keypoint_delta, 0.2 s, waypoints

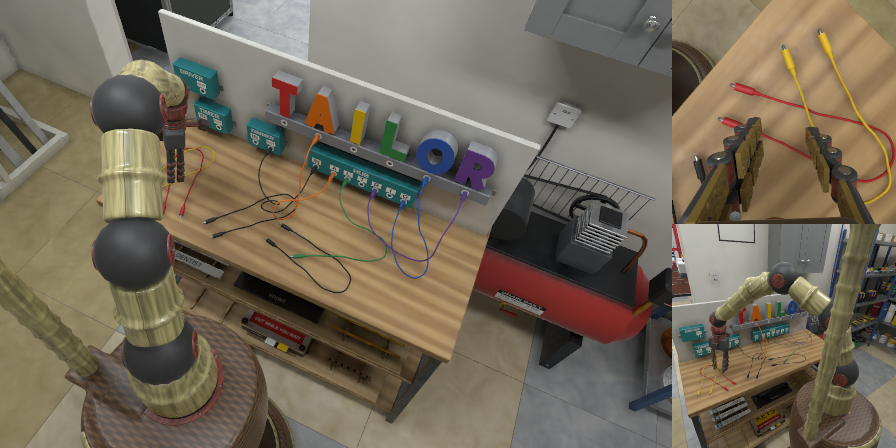R -373 1061 903, -15 99 -5, -35 -1 94, 46. Base. Camera 1164, 7 82 57, 100 -9 0

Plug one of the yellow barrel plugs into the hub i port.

R398523530524500499488500479 B500500500
